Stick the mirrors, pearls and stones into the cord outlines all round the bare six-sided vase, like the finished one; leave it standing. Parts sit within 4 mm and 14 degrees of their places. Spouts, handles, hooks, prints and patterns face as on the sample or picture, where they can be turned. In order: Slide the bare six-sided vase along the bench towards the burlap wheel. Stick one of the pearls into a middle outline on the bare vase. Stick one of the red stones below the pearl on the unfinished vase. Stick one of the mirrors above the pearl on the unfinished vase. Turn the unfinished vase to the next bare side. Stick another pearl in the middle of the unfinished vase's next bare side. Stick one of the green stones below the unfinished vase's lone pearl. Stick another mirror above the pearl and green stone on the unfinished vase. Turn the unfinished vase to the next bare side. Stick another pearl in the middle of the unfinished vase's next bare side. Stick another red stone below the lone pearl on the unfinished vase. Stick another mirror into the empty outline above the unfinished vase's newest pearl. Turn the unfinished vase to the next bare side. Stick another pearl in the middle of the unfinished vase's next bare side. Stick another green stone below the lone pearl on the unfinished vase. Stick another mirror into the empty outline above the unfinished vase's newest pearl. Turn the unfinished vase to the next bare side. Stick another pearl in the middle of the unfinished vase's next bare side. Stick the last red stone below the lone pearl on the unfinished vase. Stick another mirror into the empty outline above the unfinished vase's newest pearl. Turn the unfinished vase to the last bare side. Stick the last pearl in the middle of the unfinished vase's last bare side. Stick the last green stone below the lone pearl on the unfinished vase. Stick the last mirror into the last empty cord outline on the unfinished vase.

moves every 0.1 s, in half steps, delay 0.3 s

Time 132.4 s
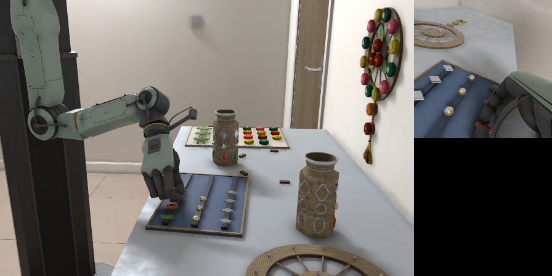C517 R485603465531595497486501401001t522540629i524568631m508552589r487548579e387569523

Rm500500497r500501497
Rm500500497
hold
Rt500502499i500498499m500501499
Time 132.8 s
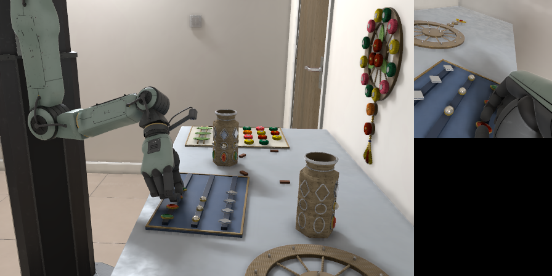C517 R485603465531595497486501401001t522540629i524569631m508552584r487549574e387569524

Rt500501500i500499500m500500501
Rt500499500i500501500
hold
Rt500498500i500502500
Rt500498500i499504500m500500503r500499503
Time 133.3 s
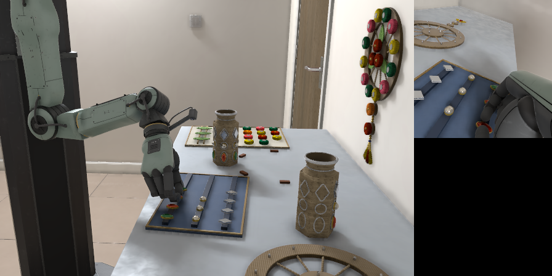C517 R485603465531595497486501401002t522540629i524569631m508552582r487549573e387569524

Rt501500500m500500505r500499505
Rt500501500m500500505r500499505
Rt500503500i500498500m500501504r500500504
Rt500506500i501495500
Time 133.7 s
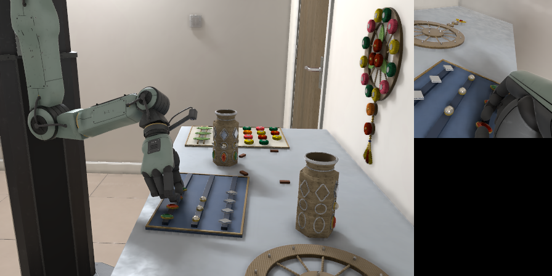C517 R485603465531595497486501401005t522538629i524572631m508552584r487549575e387569524

hold
Rt500504500i501495500
Rt500500499i500498499
R500502500t501503497i501496497m500500498r500500498
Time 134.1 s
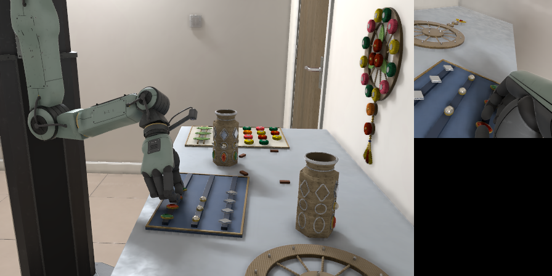C517 R485603465531595497486501401001t522542629i524571631m508553589r487548580e387569524

Rt501505496i501494496m500500496r500500496
hold
Rt501506497m500500496r500500496
Rm500500496r500500497
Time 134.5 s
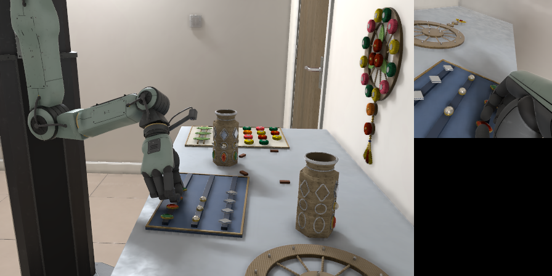C517 R485603465531595497486501401001t522542629i525570631m508553587r487548578e387569524

Rm500500496r500500497
Rm500500496r500501497
hold
R500500500502500498500m500500497r500501497
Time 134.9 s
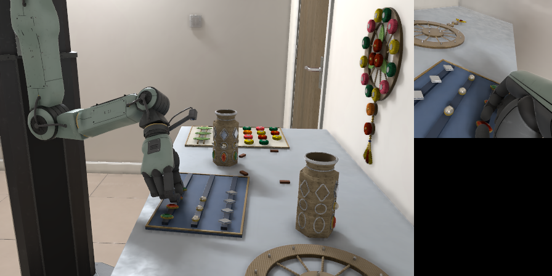C517 R485603465531595497486501401001t522541629i525570631m508553582r487549573e387569524

R498498498511500498500m500500497r500501497
R498496498519500498500
R500490498517500497500i501494497m500501498r500501498
R502482498508498500500
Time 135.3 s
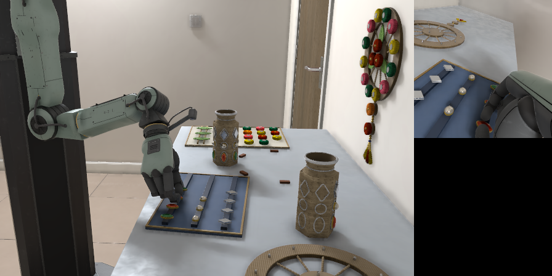C517 R484603465532595500486505401001t522541629i525570631m508553578r487550569e387569523

R506474499496492507500
R514468501487484516500
R529474500482478521500
R543482498482478521500
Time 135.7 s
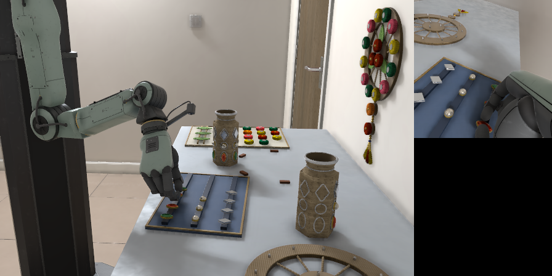C517 R485599465531595507488511401002t522541629i525570631m508554576r486551567e390569522

R552490496482478521500
R554496494480476520500
R556498495480476520500
R556498497482478521500
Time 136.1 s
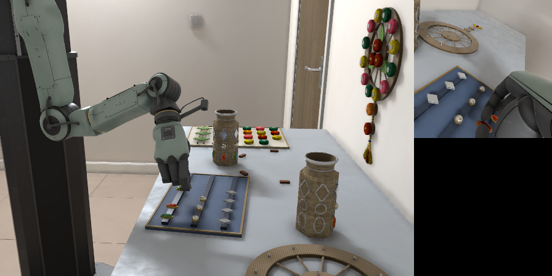C517 R493595464515599497504496400002t522541629i525570631m508554576r486551567e400568520

R556498497482478521500
R556498497480476520500
R554498496480476518500
R553498498482478519500
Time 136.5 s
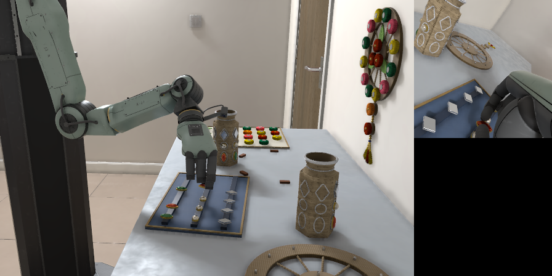C517 R504595463500599484523484404002t522541629i525570631m508554576r486551567e412566518

R554500496482478521500
R556500497482476521500
R554500496480476518500
R553500498480476518500
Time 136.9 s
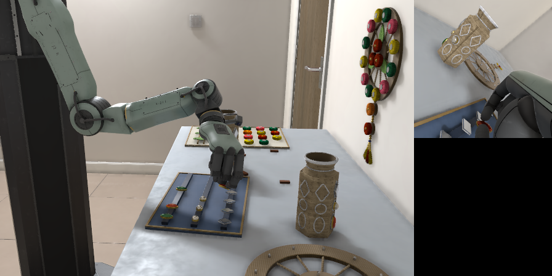C517 R516594461488594468543476413002t522541629i525570631m508554576r486551567e422562518

R553500498482476519500
R552500496482478519500
R552500496482478519500
R552500496482476521500
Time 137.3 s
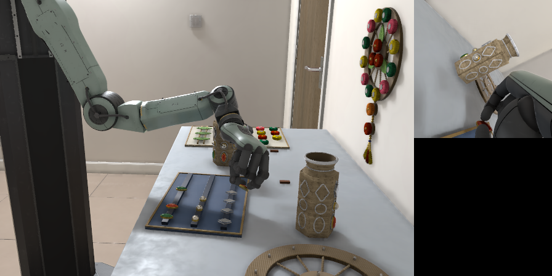C517 R528594460481586452562472426002t522541629i525570631m508554576r486551567e432558518

R552500496482476521500
R551502498482476519500
R556502497482476519500
R558502493482476519500
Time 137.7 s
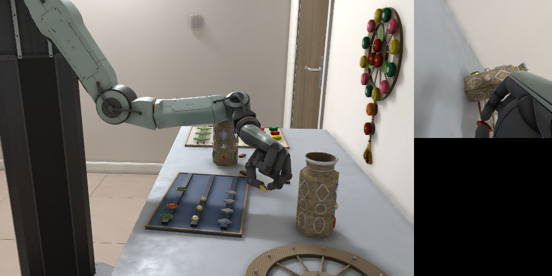C517 R539594458477574437578475442002t522541629i525570631m508554576r486551567e441554518

R557502491482476519500
R553504490482478519500
R547506487482478519500
R538510485482476519500
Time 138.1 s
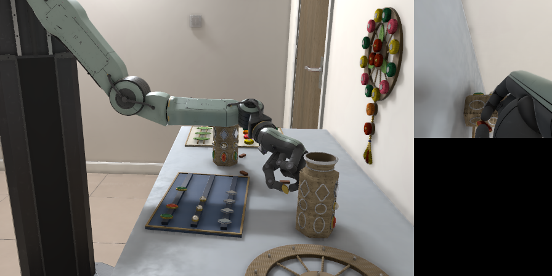C517 R552593456479560423590481461001t522541629i525570631m508554576r486551567e451546518

R526512483482476519500
R516514483482476519500
R508514481484480517500
R502514482487484514500
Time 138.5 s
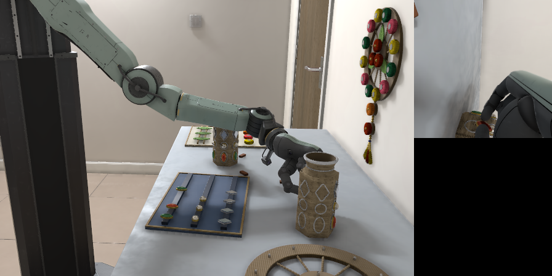C517 R562595452486543411598493481001t522541629i525570631m508554576r486551567e458540516

R500508488492490509500
hold
hold
hold
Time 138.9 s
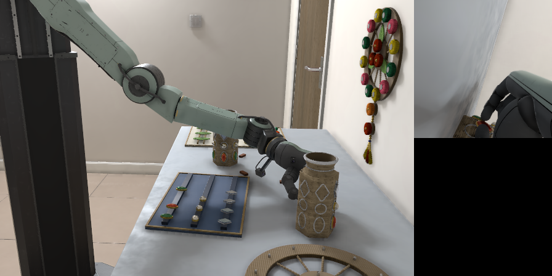C517 R562597449491535407600501491001t522541629i525570631m508554576r486551567e458539514

R498508489501500504500
R498516479502498511500
R498512477502498509500
R498506481501500504500
R499502485
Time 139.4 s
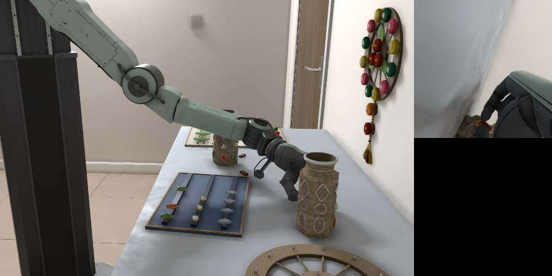C517 R562598448491535407600503492001t522541629i525570631m508554576r486551567e460538513

R500500490
R499500494
hold
hold
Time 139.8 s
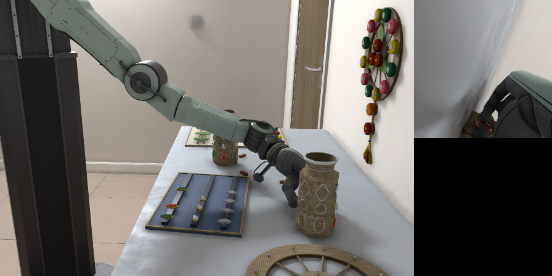C517 R562599444490535407599507492002t522541629i525570631m508554576r486551567e461536511

R500500498t500505498i500495498r500501500
Rt500502499i500498499r500501500
Rt500499500i500501500r500499500
R498498498r500499500
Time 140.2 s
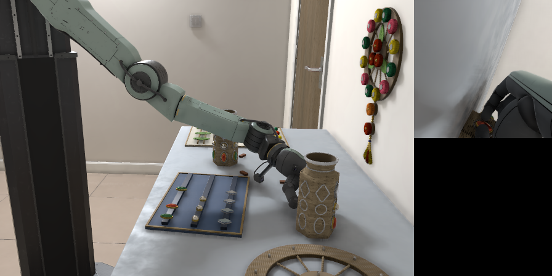C517 R562600443490535407599507492002t522541629i524570631m508554576r486551567e461536511

Rt500499500i500502500
R500500500t500498500i500503500m500499503r500499502
Rt500498500
Rr500500503
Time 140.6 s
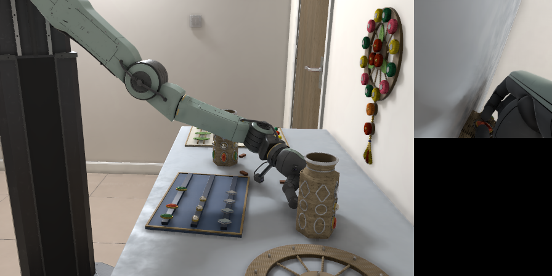C517 R562599443490535407599507492002t522541629i524571631m508554576r487551567e461536511

R500500500m500499506r500499506
Rt500501500m500500507r500499507
Rt500501500m500500507r500499506
Rm500500505r500500504
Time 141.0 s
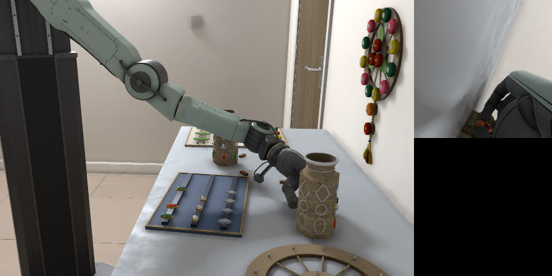C517 R562599443490535407599507492005t522539629i524573631m508553579r487550570e461536510

Rr500500503
R500500502t500498500i500501500m500500502
R496498511502502498500
R490498520505504495500
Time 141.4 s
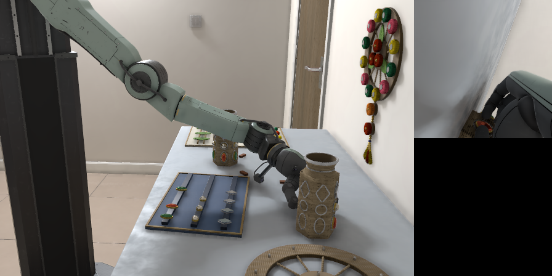C517 R562599443490535407599507492004t522540629i524573631m508552588r487549578e461536510

R478496518512510490500i499501500
R467492510519516485500
R460490506524518482500
R458490506524520482500
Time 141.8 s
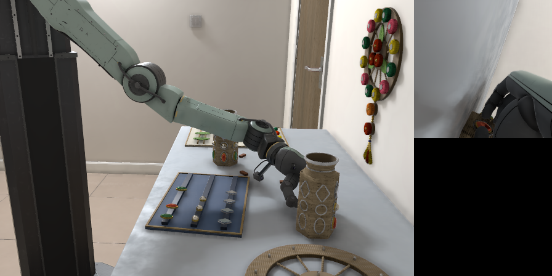C517 R560599446489539408599504490006t522538629i524574631m508552589r487549579e456541513

R458490506524522482500
R458490506526522483500
R458490506526520483500
R458490506524520482500
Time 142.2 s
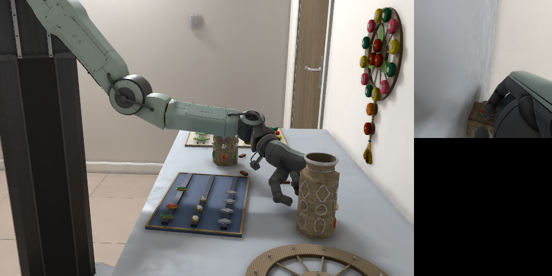C517 R551598448483556419597494476007t522538629i524575631m508552589r487549579e446549513

R458492506524522482500
R460494508524522482500
R461494511524520482500
R463494513524520482500
